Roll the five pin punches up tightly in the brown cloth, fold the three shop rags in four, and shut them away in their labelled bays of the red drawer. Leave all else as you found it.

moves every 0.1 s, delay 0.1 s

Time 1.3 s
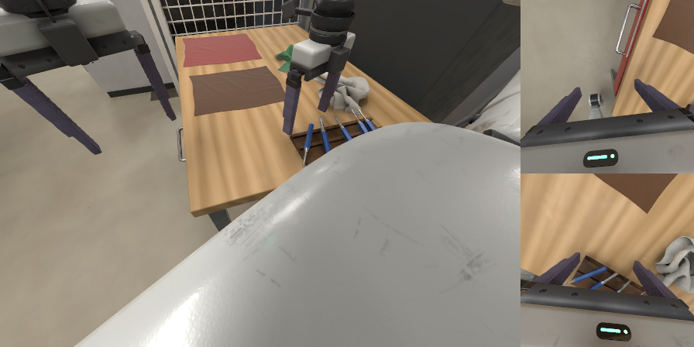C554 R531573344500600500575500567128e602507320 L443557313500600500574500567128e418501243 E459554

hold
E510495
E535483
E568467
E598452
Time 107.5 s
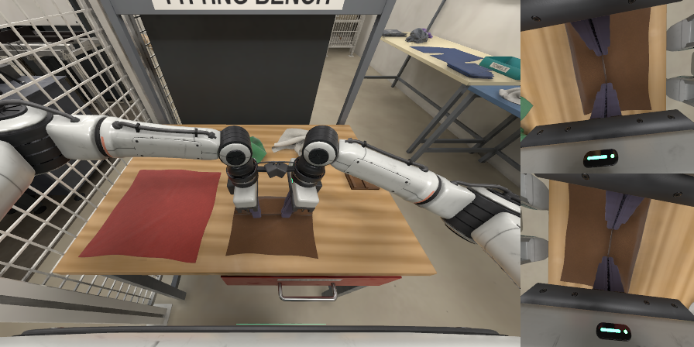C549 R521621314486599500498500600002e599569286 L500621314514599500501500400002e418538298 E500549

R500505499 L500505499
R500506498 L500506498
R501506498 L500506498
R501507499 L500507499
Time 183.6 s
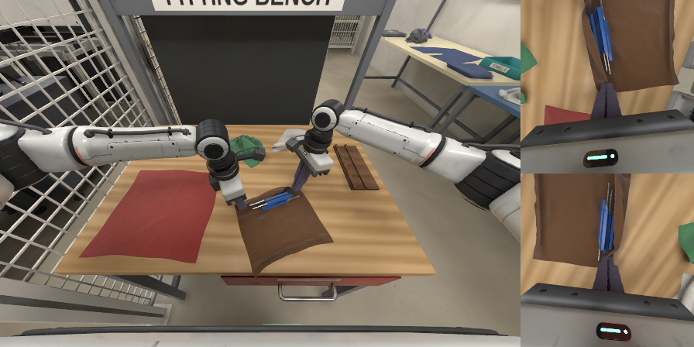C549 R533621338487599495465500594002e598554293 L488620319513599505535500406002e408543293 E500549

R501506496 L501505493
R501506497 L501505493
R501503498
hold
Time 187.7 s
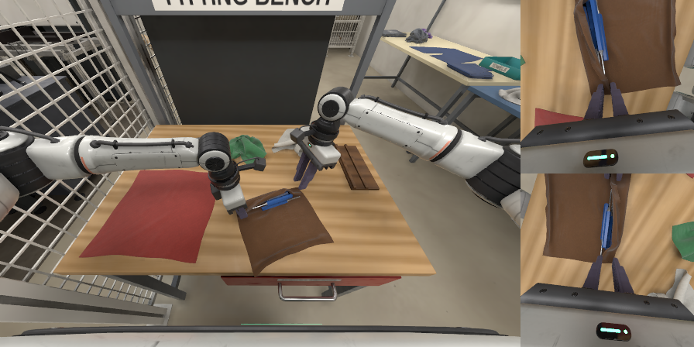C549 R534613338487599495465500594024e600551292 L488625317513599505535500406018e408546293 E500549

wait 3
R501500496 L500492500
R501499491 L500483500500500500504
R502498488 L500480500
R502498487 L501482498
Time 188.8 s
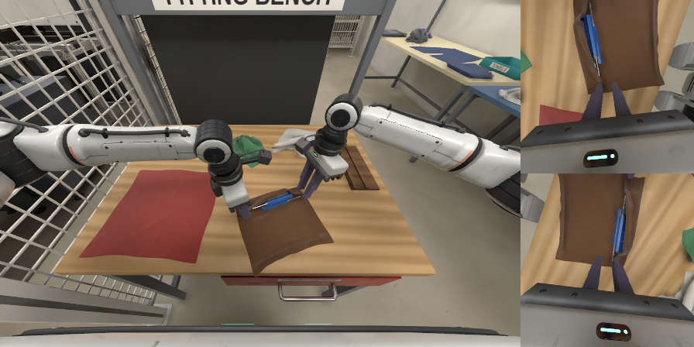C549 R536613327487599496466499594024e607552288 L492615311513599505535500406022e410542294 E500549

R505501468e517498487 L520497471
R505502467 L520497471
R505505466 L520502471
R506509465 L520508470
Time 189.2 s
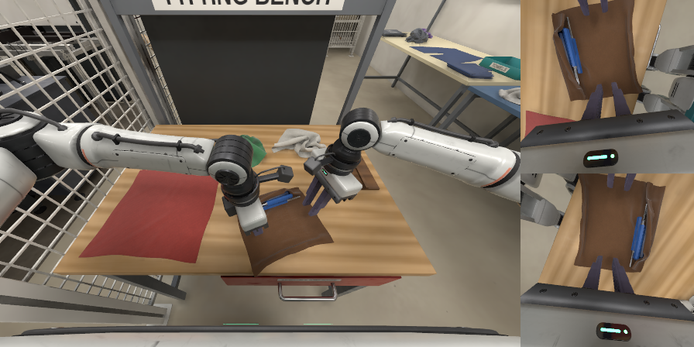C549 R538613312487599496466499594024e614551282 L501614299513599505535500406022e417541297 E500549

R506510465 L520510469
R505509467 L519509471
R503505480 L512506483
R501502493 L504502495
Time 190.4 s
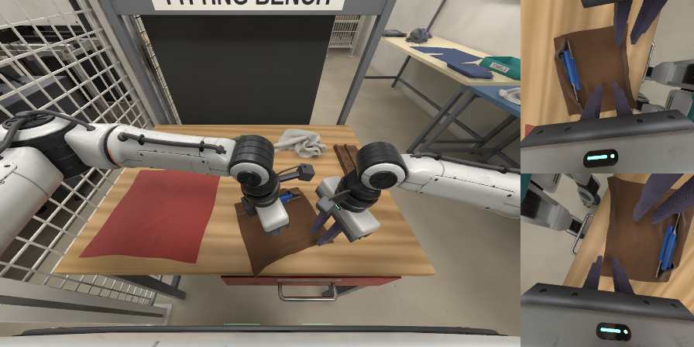C549 R541618295487599495465500594024e621554274 L512612303519598507535500406037e424542299 E500549

L505508542501500498500
L505508542501500497508
L504507542502500497500
L503508539
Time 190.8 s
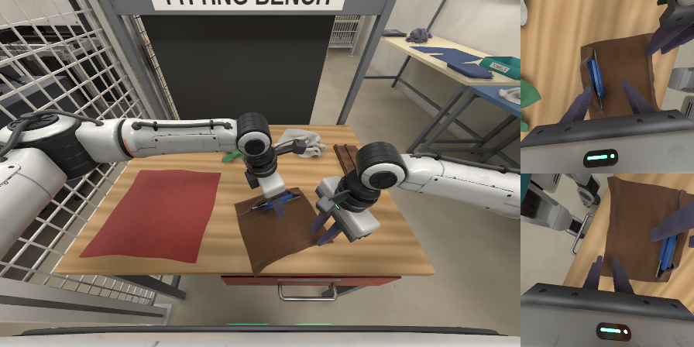C549 R541618295487599495465500594024e621554274 L513614321522597507534499406074e425544299 E500549

L502511524501499499500
L502514508
L500515500
L500515499501500500500
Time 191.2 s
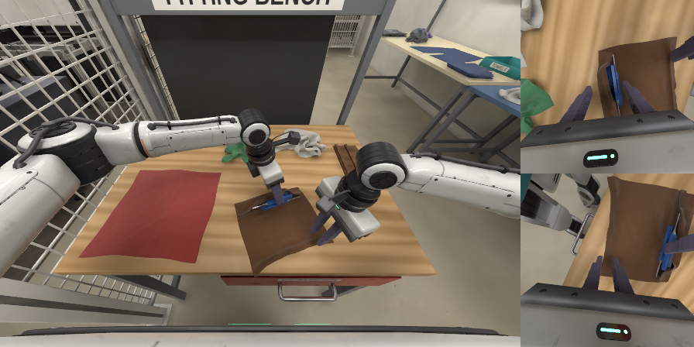C549 R541618295487599495465500594024e621554274 L514619332524597508535499406074e428547299 E500549

L500515500
L500513500501500500496e502503500
L500508499
L501502499500500500491
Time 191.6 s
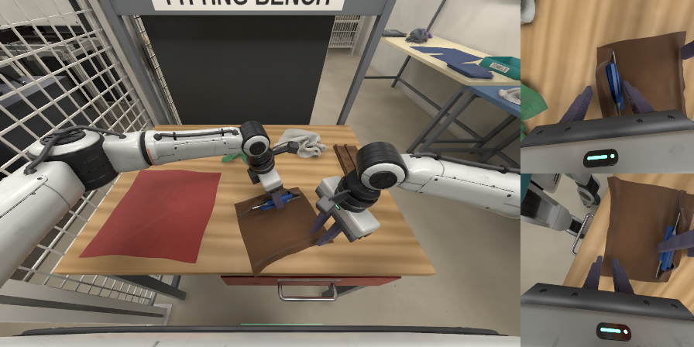C549 R541618295487599495465500594024e621554274 L514625332524597509535500406074e429550299 E500549

L500501498
L500500498500500500495
hold
L501500499
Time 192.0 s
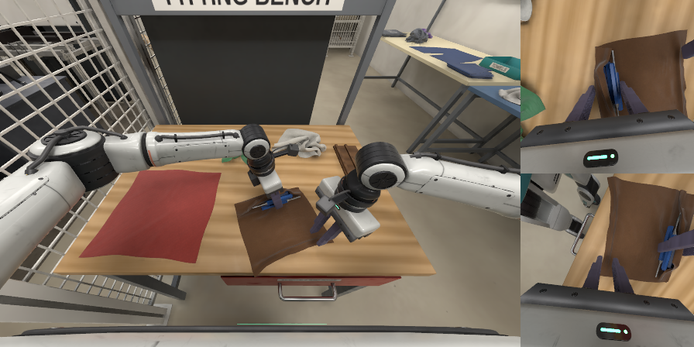C549 R541618295487599495465500594024e621554274 L514626331524597509535500406060e429550299 E500549

hold
hold
hold
L500499500501500500497
L500499499502500500504
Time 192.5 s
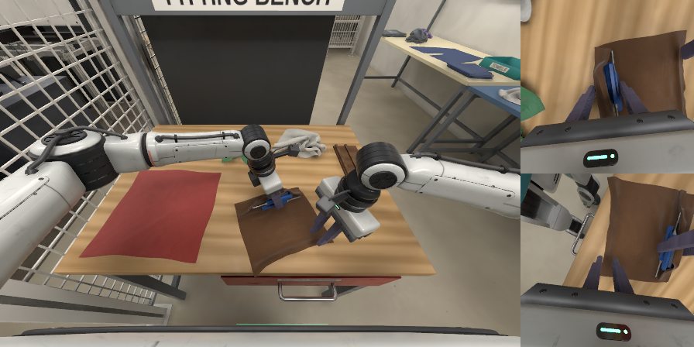C549 R541618295487599495465500594024e621554274 L515626331524597509535500406060e429550299 E500549

L500499499502500501500
L500499499502500501492
L500499499502500501500
L500499499502500501497
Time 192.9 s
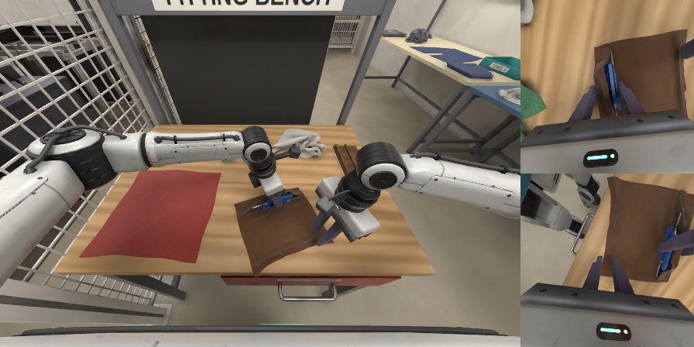C549 R541618295487599495465500594024e621554274 L515626331523597512535503406053e429550299 E500549

L501499499503500501500
L501499499503500501497
L501499499503500501500
L500499499502500501495
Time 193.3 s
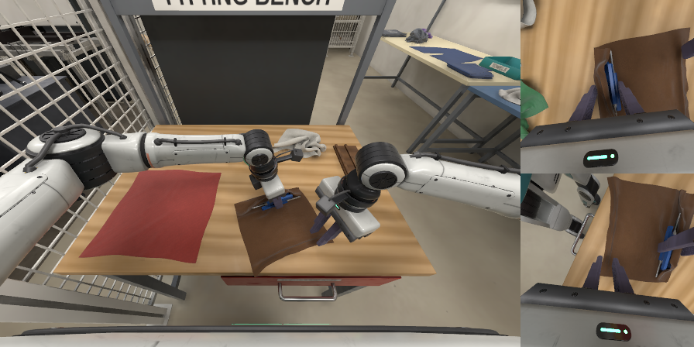C549 R541618295487599495465500594024e621554274 L515625331521596516535508407051e429549299 E500549

L500499499502500501500
L501499498502500501495
L501499498503500501500
L501499499503500500494
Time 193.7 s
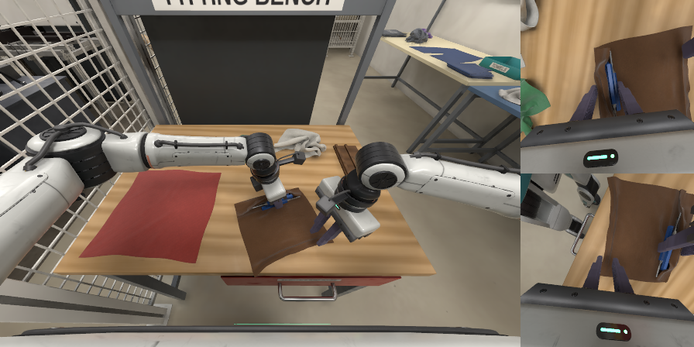C549 R541618295487599495465500594024e621554274 L515625330520596520535512407049e429548299 E500549

L500499499502500500500
L500499499502500501500
L501499499502501501500
L501499499502500501493
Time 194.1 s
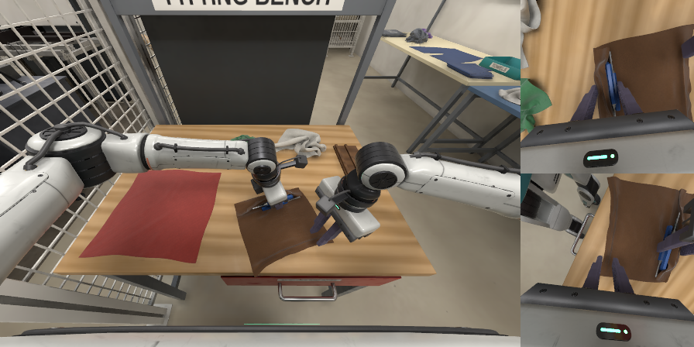C549 R541618295487599495465500594024e621554274 L515625330519595524535517408048e430548300 E500549

L500499499502500501504
hold
hold
L499502501
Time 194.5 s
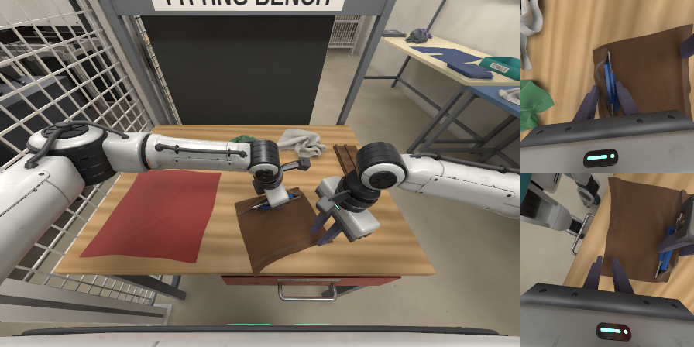C549 R541618295487599496465500594024e621554275 L515624329518595527534520408041e430548300 E500549

hold
hold
L500500500500500500500
hold
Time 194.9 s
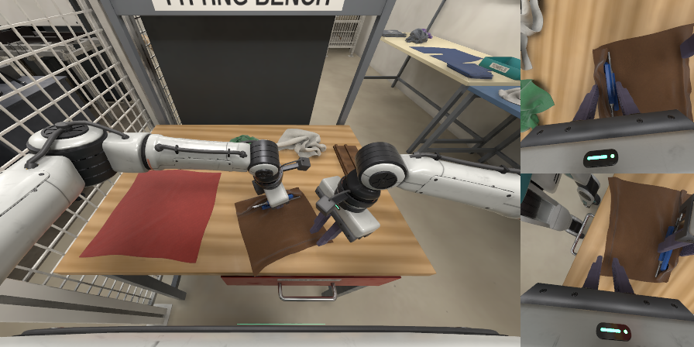C549 R541618295487599495465500594024e621554275 L515624330518595527534520408042e430548300 E500549

hold
hold
hold
L499499501499500500508
L498498502499500500514
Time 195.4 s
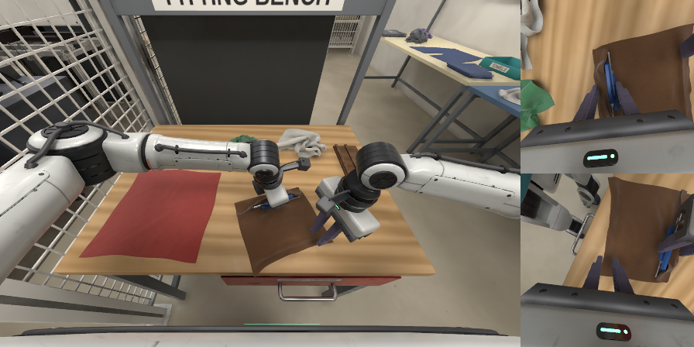C549 R541618295487599495465500594024e621554274 L516624329518595527534520408042e430547300 E500549

L498499503498500499500
L499501503497500498517
L500502503496500498500
L500502503495500499500
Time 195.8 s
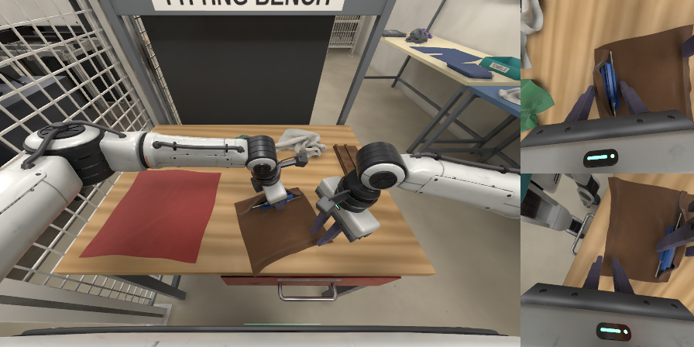C549 R541618295487599495465500594024e621554274 L515624330519595524534516407062e429548300 E500549

L500502501495500499500
L500502500495500498500
L500503500495499498500
L500503500496500498500
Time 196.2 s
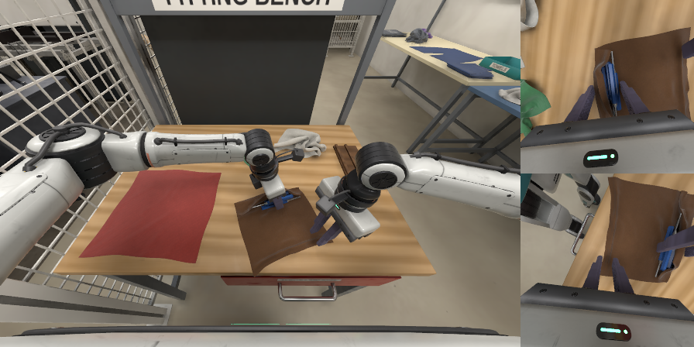C549 R541618295487599495465500594024e621554274 L515625331521596516534508406062e429549299 E500549

L500503500496500498500
L499502500495500498500
L500501500
L500501500
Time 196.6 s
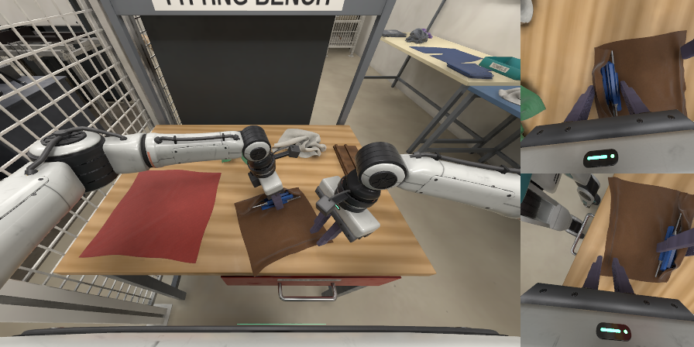C549 R541618295487599495465500594024e621554274 L515626331524597510535501406062e428551299 E500549

hold
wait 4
L500500499500500500496
L500500498500500500492
hold
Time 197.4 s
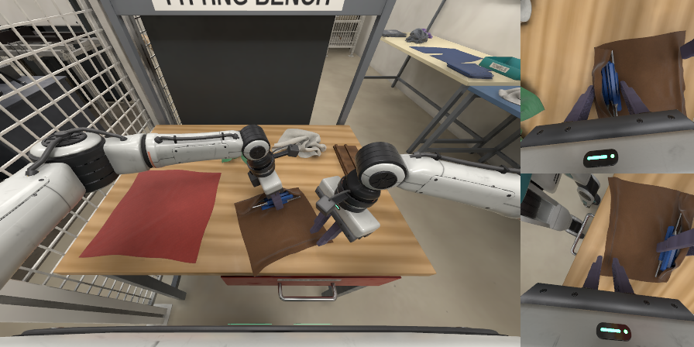C549 R541618295487599495465500594024e621554274 L515626331524597509535500406062e428551299 E500549

L501500499
L501500499
L500500499500500500497
hold
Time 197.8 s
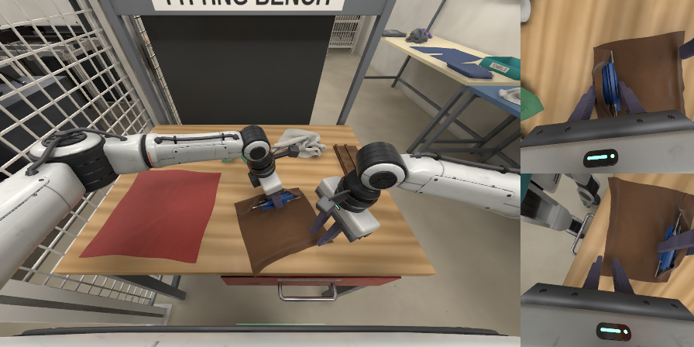C549 R541618295487599495465500594024e621554274 L515626331524597509535500406054e428551299 E500549

L500500500
L500500500499500500496
hold
L500500501
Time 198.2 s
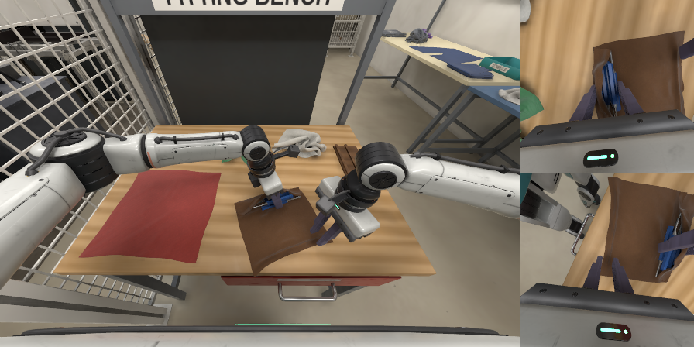C549 R541618295487599495465500594024e621554274 L515626330524597509535500406050e428551299 E500549

hold
L500500501500500500496
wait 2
L500500501
L499500501500500500505
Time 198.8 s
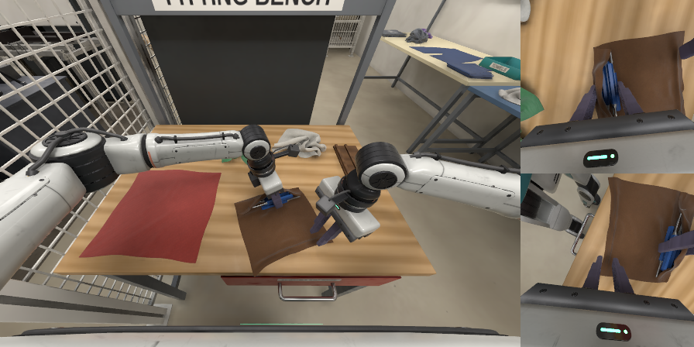C549 R541618295487599495465500594024e621554275 L515626331524597509535500406049e429551299 E500549

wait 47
L500500501500500500490
hold
hold
hold
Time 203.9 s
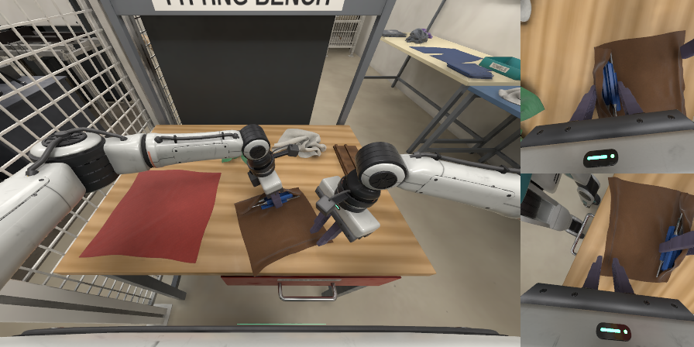C549 R541618295487599495465500594024e621554275 L515626331524597509534500406049e428551299 E500549

hold
hold
hold
hold
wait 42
